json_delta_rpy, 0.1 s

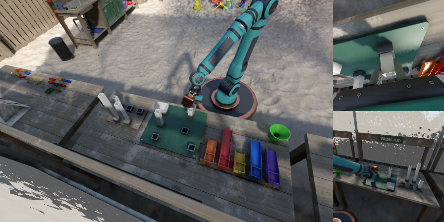R 529 -195 55, 60 3 -80, -5 100 0, 29. Camera 1101 -25 893, -50 -31 -81, -40 91 -11

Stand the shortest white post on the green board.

{"arm": {"position": {"x": 0.0, "y": 0.0, "z": -1.7}, "grip": 0.16}}
